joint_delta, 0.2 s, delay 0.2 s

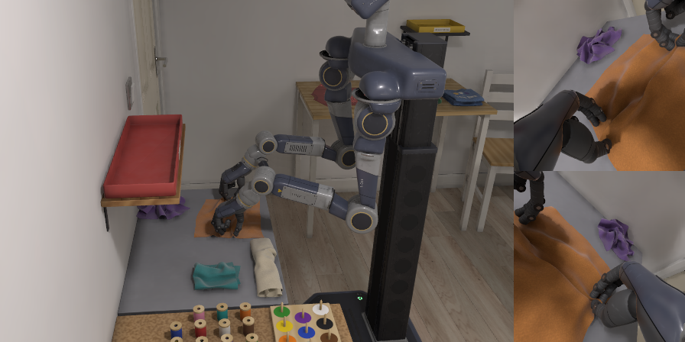R joints 31 -6 -39 105 -5 -61 2, 445 -133 14, 5 1 -100, 99 10 5, 0, tips 16 42 122, 24 55 124, 5 54 123, -10 43 56, -22 42 51. L joints -15 5 -1 97 5 -65 -9, 466 73 15, 1 0 -100, -92 39 -1, 27, tips 15 -26 125, 24 -68 125, 6 -68 125, -10 -40 66, -21 -39 59. Torso joints 580. Base. Camera 524 1514 942, -9 -89 -44, -100 10 0

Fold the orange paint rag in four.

R500500500497499500500500t501513494i498493497m500495497r500500500l501500501 L501489501503502509497473t502477493i499511497m499510497r500500495l501499495 B500500500
